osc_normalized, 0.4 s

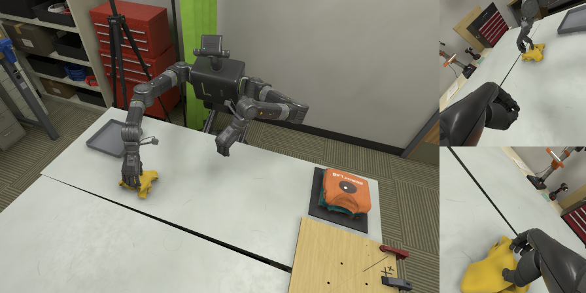R 781 -124 65, -7 -2 -100, 94 32 -7, 42, tips 15 18 125, 21 75 126, 4 75 125, -13 76 122, -28 77 109. L 583 211 191, -4 0 -100, -85 53 3, 0, tips 14 -44 123, 22 -52 126, 4 -49 125, -13 -51 121, -27 -53 110. Base. Camera 1309 436 1026, -65 -22 -73, -34 94 2

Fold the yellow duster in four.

[0.001, -0.003, -0.054, 0.000, 0.000, 0.000, 0.12, 0.000, 0.000, 0.000, 0.000, 0.000, 0.000, 0.000, 0.000, 0.000, 0.000, 0.000, 0.000, 0.000, 0.000, 0.000, 0.000, 0.000, 0.000, 0.000, 0.000, 0.000, 1.00, 0.000, 0.000, 0.000, 0.000, 0.000, 0.000, 0.000, 0.000, 0.000, 0.000, 0.000, 0.000, 0.000, 0.000, 0.000, 0.000, 0.000, 0.000]
